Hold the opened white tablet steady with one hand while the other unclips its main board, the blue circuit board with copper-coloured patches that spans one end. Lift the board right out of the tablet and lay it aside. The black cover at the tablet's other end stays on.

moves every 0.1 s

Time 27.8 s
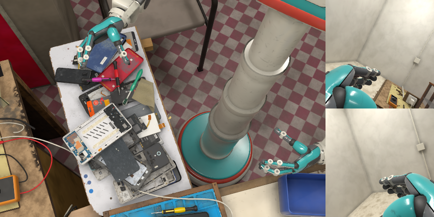C569 R474635323517517403406473479063t510492581i514569582m503570583r492570580l481569568e510609398 L553657290412505546547516587063t510508581i514431582m503430583r492430580l481431568e606618314

R501499501 L501500501
R501501501 L501501501
R501505501e499505500 L501505501e500506499
R501511500e498512500 L501511500e501512499
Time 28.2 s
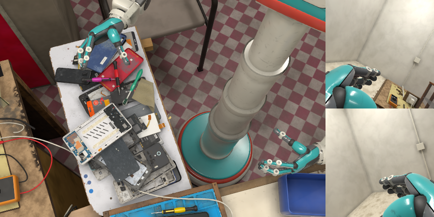C569 R474636323517517403406473479063t510492581i514569582m503570583r492570580l481569568e510610398 L553659290412506546547516587063t510508581i514431582m503430583r492430580l481431568e606619314

R501517500e498517501 L501517500e502518499
R502521501e498520500 L501522500e498521498
R502526501e499523498 L501526501e491523497
R501525501e499523497 L501525501e491522497
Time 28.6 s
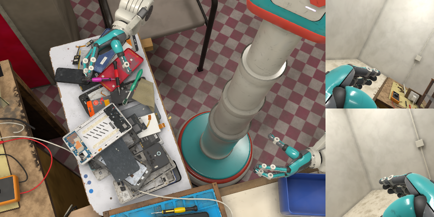C569 R474646323517517403406473479063t510492581i514569582m503570583r492570580l481569568e509618398 L553669290412505546547516587063t510508581i514431582m503430583r492430580l481431568e604627313

R501522500e499521499 L501522501e495521498
R501520500e498520499 L501521500e498520499
R501521501e499520500 L502521500e498521499
R501520501e499520500 L501520501e501521500
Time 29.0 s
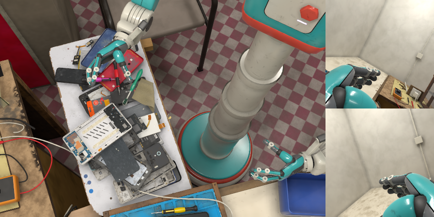C569 R474656323517516403406473479063t510492581i514569582m503570583r492570580l481569568e509627397 L553678290412506546547516587063t510508581i514431582m503430583r492430580l481431568e603636313

R501520501e499520500 L501520501e501521499
R501521501e499521500 L501521501e499521499
R501519501e500520500 L501520500e501521500
R501519500e499520500 L501520500e502521500
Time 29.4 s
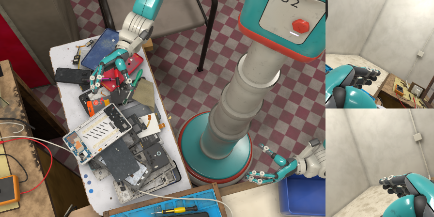C569 R474664323517517403406473479063t510492581i514569582m503570583r492570580l481569568e508636398 L553687290412506546547516587063t510508581i514431582m503430583r492430580l481431568e603645312

R502521500e499521499 L502522501e499521499
R502521501e499521500 L501521501e500521499
R501520501e499521500 L501520500e501521499
R501519501e499521500 L501520500e503521500
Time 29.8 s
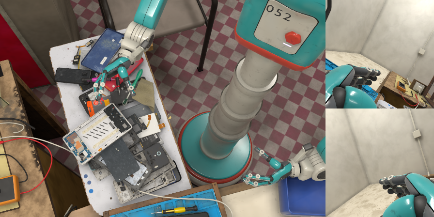C569 R474673323517517403406473479063t510492581i514569582m503570583r492570580l481569568e508644398 L553696290412506546547516587063t510508581i514431582m503430583r492430580l481431568e604654312

R501521500e499521500 L501521501e501522499
R501520500e499521500 L501520501e502521499
R501516501e499519502 L501516500e508520501
R501511501e500515503 L501511501e512516502
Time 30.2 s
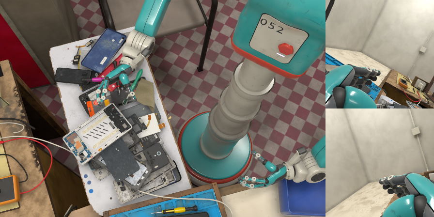C569 R474681323517517403406473479063t510492581i514569582m503570583r492570580l481569568e508653398 L553704290412506546547516587063t510508581i514431582m503430583r492430580l481431568e605663312

Re499508501 L501505501e507508500
hold
hold
hold
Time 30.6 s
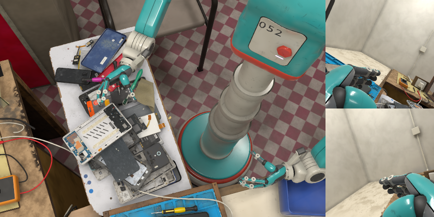C569 R474682323517517403406473478063t510492581i514569582m503570583r492570580l481569568e508655398 L553705290412506546547516587063t510508581i514431582m503430583r492430580l481431568e607665312

hold
R494497498502501502500 L488495497498500501500t500497501i500503501m500504500r500504500l500502501
R487494496505502505500 L475491493496500501500t500495501i500505501m500505500r500505500l500504502
R482492495507503506500 L466487491494501501500m500505500r500505500l500503502
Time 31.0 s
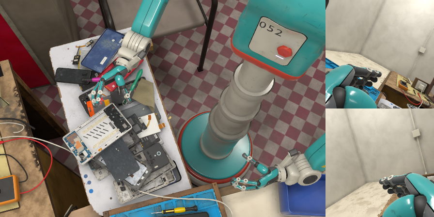C569 R470680322515522404407470479063t510492581i514569582m503570583r492570580l481569568e507655398 L546702288412507546547520586060t510504582i514435583m503434583r492434580l481434569e605665312

R480490495507503506500 L463484492494501501500t500495500i500504500m500505500r500505500
R480488495507503506500 L461481493494501500500t500496500i500503500m500505500r500505500l500502501
R479486495507503507500 L460479494493501500500t500496500i500503500m500505500r500505500l500503502
R479485495508503507500 L459476495492502501500t500496500i500503500m500505500r500505500l500504502
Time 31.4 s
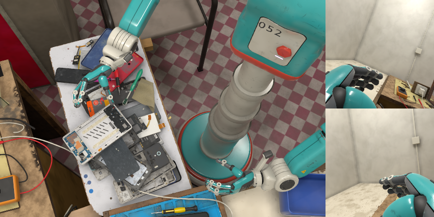C569 R461676320508533406409463479063t510492581i514569582m503570583r492570580l481569568e503654396 L528694285413511547548528583050t510499582i514439583m503440583r492440580l481437571e599665308

R479483495509503507500 L458473498492503501500t500496500i500503500m500505500r500505500l500504502
R479481496509503507500 L458471501492503500500t500496500i500503500m500505500r500505500l500505501
R479480497508503507500 L459469503492503499500t500496500i500503500m500505500r500505500l500505501
R481479498509503507500 L461467506491503499500t500496500i500503500m500505500r500505500l500505500
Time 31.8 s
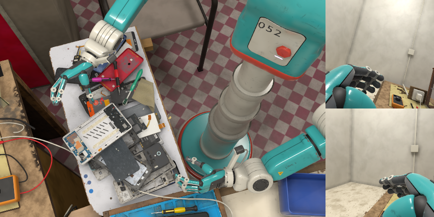C569 R451668318500545411412457478063t510492581i514569582m503570583r492570580l481569568e498652395 L510682285415517550552538576040t510494582i514442583m503446583r492446580l482444572e591663304

R482477498509503507500 L463465510491503499500i500503500m500505500r500505500l500504500
R483475499509502507500 L465465514490504499500t500496500i500503500m500505500r500505500l500504500
R484474500509502507500 L467465517489505498500t500496500i500503500m500505500r500505500l500505500
R486474501509502506500 L471466519489505497500t500496500i500504500m500505500r500505500
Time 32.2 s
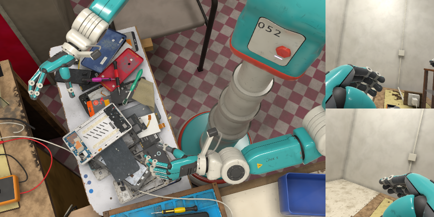C569 R443659317492557418416452475063t510492581i514569582m503570583r492570580l481569568e493647394 L494668291419527552558547566031t510490582i514446583m503452583r492452580l482449572e584659300

R487473502509501506500 L474467522488505497500t500496500i500504500m500505500r500505500l500504500
R489473503509501506500 L478470524487505497500t500495500i500505500m500505500r500505500l500505500
R491473504508501506500 L481472526487505496500t500495500i500506500m500505500r500505500l500505500
R493473505508501506500 L485474527487505495500t500495500i500507500m500505500r500505500l500505500
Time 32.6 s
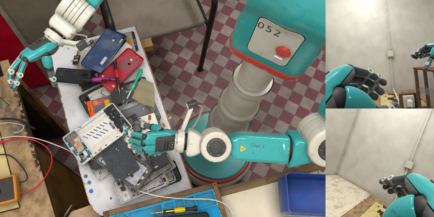C569 R437648319486566426420448469063t510492581i514569582m503570583r492570580l481569568e487638395 L484656301425541551565555552019t510485582i514452583m503459583r492458580l481455572e576651293

R495473506508500506500 L489477527487505495500t500494500i500507500m500505500r500505500l500506500
R497474507508500505500 L492481527486505495500t500495500i500507500m500505500r500505500l500506500
R498474507508500505500 L495484527485505495500t500494500i500507500m500505500r500505500l500506500
R499475507507499505500 L498487526485505495500t500494500i500507500m500505500r500505500l501506500
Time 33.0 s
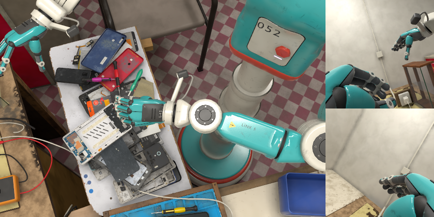C569 R435637321481573434424446463063t510492581i514569582m503570583r492570580l481569568e484629396 L481649312432557546573558535006t510478582i514461583m503465583r492464580l481462572e569639287

R501477507507499505500 L500490524486504495500t500494500i500507500m500504500r500504500l501505500
R502479508507499504500 L502492521486503495500t500494500i500506499e484468498
R503480508506499504500 L504494519486503495500t500491498i500505498m500502499e485468500
R503482507506499504500 L505496517487503495500t503477488i499514493m501507496
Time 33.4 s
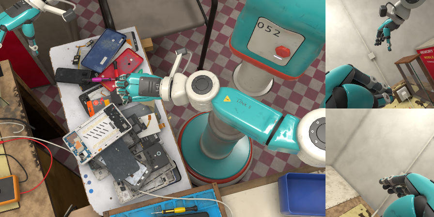C569 R435629324477577441428446457063t510492581i514569582m503570583r492570580l481569568e483625397 L481647321439571535579558520000t510473583i514467583m503468583r492468580l482466572e563625285

R503484507505499503500 L505498514489503496500t504473483i498515492m501508495
R503490504 L504499508493502498500t503482491i499510495m500505497
R503496502501500501500 L503499504t501496498i500504498m498501499
Lt501500500i500501500m500501500
